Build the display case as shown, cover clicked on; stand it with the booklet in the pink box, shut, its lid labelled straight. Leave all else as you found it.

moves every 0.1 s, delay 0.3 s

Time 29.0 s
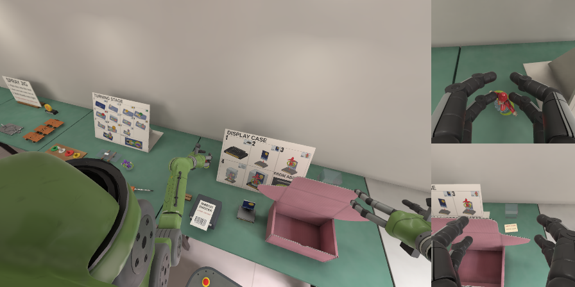C547 R619621303521557579597500474105t518439647i518560647m482560647r482440647e561642226 L486691400539560570588496454017t519516646i518483646m482484647r482516647e463646280 E527548

Lt500496500i500504500m500500499r500500499
Lt500495500i500505500
Lt500495500i500506500
Lt500495500i500505500
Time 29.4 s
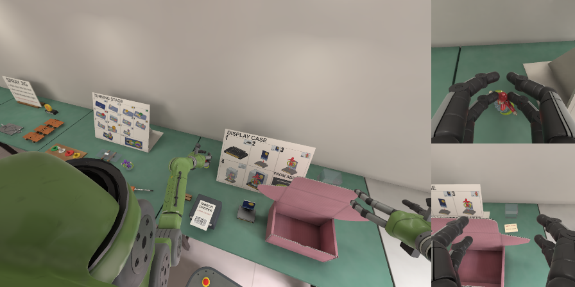C547 R619621303521557579597500474105t518439647i518560647m482560647r482440647e561642226 L486691400539560570588496454008t519511647i518488647m482485647r482515647e463646280 E527548

Lt500498500i500503500
Lt500497498i500505497m500506498r500494498
hold
Lt500498498m500505498r500495498
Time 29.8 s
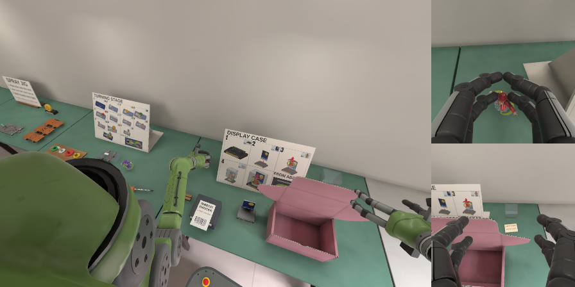C547 R619621303521557579597500474105t518439647i518560647m482560647r482440647e561642226 L486691400539560570588496454000t519506647i518492647m482485646r482515647e463646280 E527548

Lt500498499m500504499
hold
Li500503499
R501494497 L500496499
